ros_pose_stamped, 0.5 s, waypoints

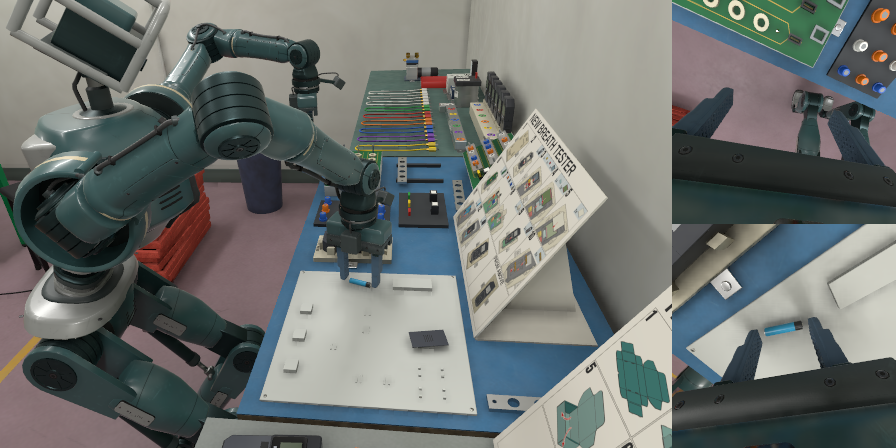R 469 -115 22, 0 0 -100, 87 -50 0, 55. L 387 343 145, 0 0 -100, 0 -100 0, 110. Base. Camera 403 -881 567, 3 87 -49, 100 -6 -5
right_pose: {position: {x: 0.4689, y: -0.1153, z: 0.0223}, orientation: {x: -0.865, y: -0.501, z: -0.001, w: 0.001}}
right_gripper: {position: 0.0546}
left_pose: {position: {x: 0.3875, y: 0.3428, z: 0.1452}, orientation: {x: 1.000, y: 0.001, z: 0.000, w: 0.000}}
left_gripper: {position: 0.1100}
base: {forward: 0.0000, left: 0.0000, turn_left: 0.000}

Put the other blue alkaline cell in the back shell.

right_pose: {position: {x: 0.4689, y: -0.1152, z: 0.0193}, orientation: {x: -0.865, y: -0.501, z: -0.001, w: 0.001}}
right_gripper: {position: 0.0406}
left_pose: {position: {x: 0.3874, y: 0.3427, z: 0.1451}, orientation: {x: 1.000, y: 0.001, z: 0.000, w: 0.000}}
base: {forward: 0.0002, left: 0.0001, turn_left: 0.000}
